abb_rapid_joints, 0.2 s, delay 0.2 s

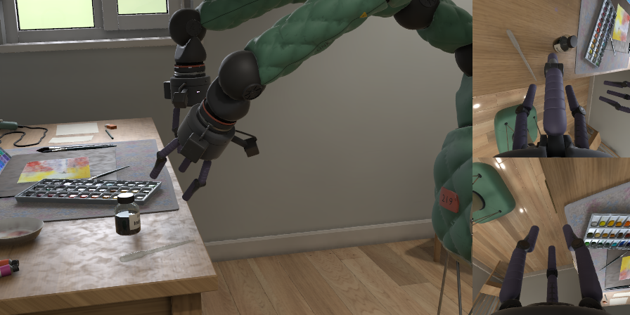R joints -4 53 8 50 -21 71 89, 701 -168 139, 0 0 -100, 98 20 0, 46. L joints -2 52 5 69 22 30 16, 762 48 132, 42 -50 -76, 43 -63 64, 64. Torso joints 142. Camera 856 1099 420, -18 -95 -24, -98 20 -3
T_ROB_R: MoveAbsJ [-3.6,53.4,8.1,50.2,-21.3,70.9,89.4], vmax, fine, tool0;
T_ROB_R: g_MoveTo 45.9;
T_ROB_L: MoveAbsJ [-1.7,52.0,4.6,69.4,22.5,30.2,15.5], vmax, fine, tool0;
T_ROB_L: g_MoveTo 64.0;
Set_torso [141.5];

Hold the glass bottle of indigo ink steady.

T_ROB_R: MoveAbsJ [-5.5,64.5,3.6,37.8,-20.9,76.6,105.4], vmax, fine, tool0;
T_ROB_L: MoveAbsJ [-4.2,54.4,9.3,66.1,45.3,20.4,3.8], vmax, fine, tool0;
